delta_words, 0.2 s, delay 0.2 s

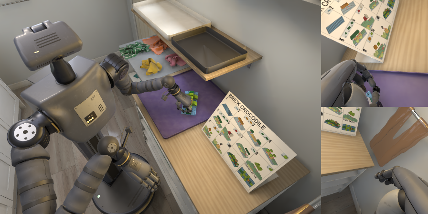R -117 743 298, 0 100 0, 92 0 -40, 96, tips 15 -12 123, 21 106 124, 4 106 125, -13 107 122, -28 104 102. L 82 879 749, -1 100 0, -90 -1 43, 4, tips 18 -33 107, 18 -58 108, 7 -45 63, -10 -42 56, -22 -42 51. Base. Camera 976, -5 74 67, 100 7 0

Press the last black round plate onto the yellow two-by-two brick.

R right 0 L right 33 down 1 away 49 ccw 33 tipright 1 close 3t500496497i501506497m500500501r499501501l501500500 B500500500
